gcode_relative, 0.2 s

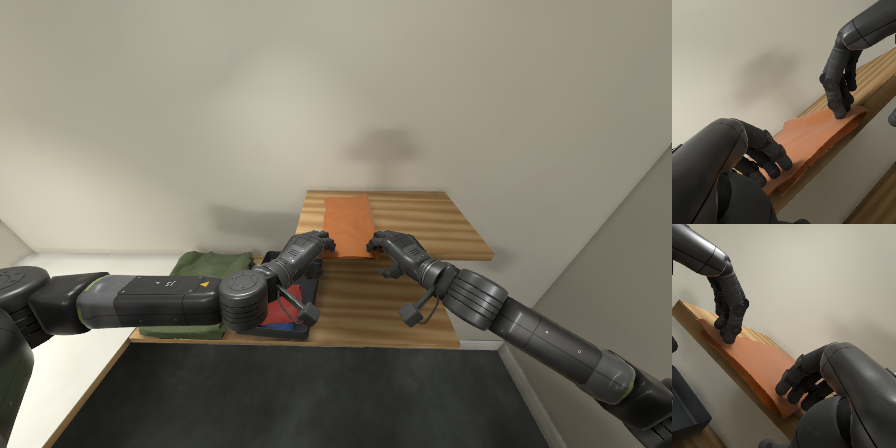R 466 -99 326, 55 32 -77, 67 39 64, 43, tips 15 18 124, 21 76 126, 4 75 125, -12 74 122, -27 75 109. L 467 27 325, 56 -32 -76, -66 38 -65, 48, tips 15 -14 125, 21 -77 126, 4 -77 126, -13 -74 121, -28 -80 110. Base. Head 0 35. Camera 79 0 706, 81 0 -58, 0 -100 0

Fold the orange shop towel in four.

T1 G91 G1 X1.1 Y1.3 Z1.2 A0.2 B-0.2 C0.0 S34.5
T1 M100 (thumb) 0.1 2.3 0.0
T1 M100 (index) 0.0 -3.4 0.0
T1 M100 (middle) 0.0 -2.7 0.1
T1 M100 (ring) 0.0 -3.0 0.0
T1 M100 (little) -0.1 -2.9 0.0
T2 G91 G1 X1.2 Y-0.8 Z1.5 A0.0 B-0.3 C0.0 S38.3
T2 M100 (thumb) 0.1 -2.6 0.0
T2 M100 (index) 0.0 3.5 0.0
T2 M100 (middle) 0.0 3.4 -0.4
T2 M100 (ring) 0.0 2.4 0.0
T2 M100 (little) 0.0 0.9 0.0
